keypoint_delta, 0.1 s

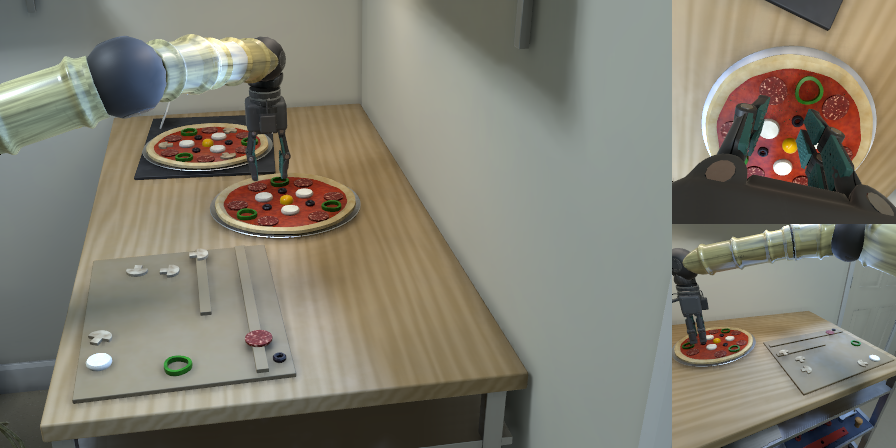R -147 649 1612, 0 100 0, 99 0 17, 48. Camera 715, 0 44 90, 100 1 0

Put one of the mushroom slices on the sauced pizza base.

R474492456498500500498500497
